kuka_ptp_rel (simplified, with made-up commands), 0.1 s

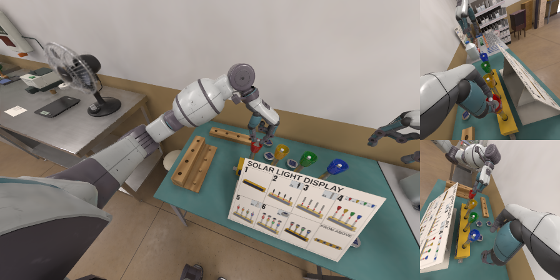R joints 93 81 -68 111 111 -67 -35, 582 -384 364, 0 0 -100, 48 88 0, 37, tips 21 19 153, 21 97 154, 9 55 92. L joints 67 27 -44 108 83 -89 -16, 582 -25 267, -17 -2 -99, -11 99 0, 1, tips 22 -42 153, 25 -73 154, 9 -55 79. Torso joints 521. Base. Camera 158 27 692, 62 23 -75, 35 -94 0

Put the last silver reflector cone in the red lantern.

L: PTP_REL {A1 1.06, A2 -0.24, A3 0.38, A4 0.13, A5 0.72, A6 -0.79, A7 0.90}
L: GRIP(5.6)
